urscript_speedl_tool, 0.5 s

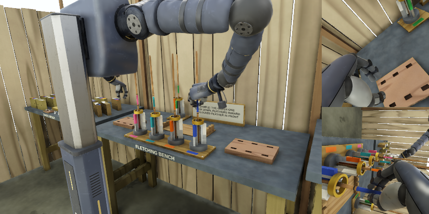R 157 223 920, 9 63 77, -99 -4 16, 3, tips 15 37 125, 24 55 125, 6 54 125, -10 42 58, -22 41 53. L -286 255 1378, 0 100 1, -64 1 -77, 28, tips 15 -25 125, 24 -68 126, 6 -69 126, -10 -40 66, -22 -39 60. Base. Camera 1221, -2 24 97, 100 6 0

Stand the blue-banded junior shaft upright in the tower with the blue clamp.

speedl(in_tool([0.006, 0.000, 0.002, 0.00, 0.00, 0.00]), a=5) # right
rq_move(239) # right
set_thumb([-0.002, -0.020, 0.004]) # right
set_index([0.003, 0.015, 0.004]) # right
set_middle([0.000, 0.006, 0.001]) # right
set_ring([0.000, 0.000, 0.000]) # right
set_little([0.000, 0.000, 0.000]) # right
speedl(in_tool([0.000, 0.000, 0.000, 0.00, 0.00, 0.00]), a=5) # left
rq_move(181) # left
set_thumb([0.000, 0.000, 0.000]) # left
set_index([0.000, 0.000, 0.000]) # left
set_middle([0.000, 0.000, 0.000]) # left
set_ring([0.000, 0.000, 0.000]) # left
set_little([0.000, 0.000, 0.000]) # left
set_base([0.000, 0.000, 0.000])
